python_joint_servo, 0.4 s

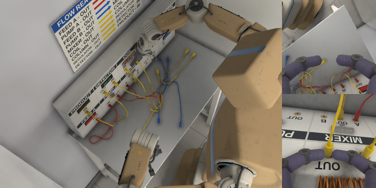R joints 95 26 -113 70 -59 -8 58, 571 -297 181, 38 -8 -92, 22 98 1, 10, tips 0 -14 129, 0 13 130. L joints 104 32 -102 125 -74 1 43, 335 180 231, 9 -11 -99, 77 64 0, 22, tips 0 20 130, 0 -19 131. Torso joints 660. Base. Camera 134 492 1390, 25 -44 -86, -93 -35 -9
right.servo_j([1.652, 0.452, -1.971, 1.214, -1.027, -0.143, 1.005])
right.gripper.move(0.010)
right.move_thumb(0.000, -0.014, 0.129)
right.move_index(0.000, 0.013, 0.130)
left.servo_j([1.808, 0.551, -1.783, 2.185, -1.283, 0.010, 0.755])
left.gripper.move(0.022)
left.move_thumb(0.000, 0.020, 0.130)
left.move_index(0.000, -0.019, 0.131)
torso.move(0.660)
base.move(0.000, 0.000, 0.000)

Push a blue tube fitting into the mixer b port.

right.servo_j([1.749, 0.617, -1.976, 1.643, -1.017, -0.203, 0.942])
right.gripper.move(0.022)
right.move_thumb(0.000, -0.020, 0.130)
right.move_index(0.000, 0.019, 0.130)
left.servo_j([1.806, 0.551, -1.784, 2.186, -1.282, 0.007, 0.756])
torso.move(0.661)
